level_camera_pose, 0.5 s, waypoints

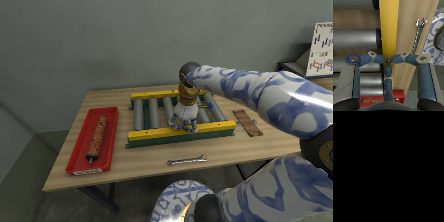R 75 455 363, 0 100 0, -38 0 -93, 19, tips 0 -18 133, 15 9 133, -16 9 133. Base. Camera 555, 0 70 71, 100 0 0
R519614341500600500462500407019t500500500i500500500m500500500 B500500500

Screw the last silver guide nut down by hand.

R519614341500600500460500408007t500506500i494496500m506497500
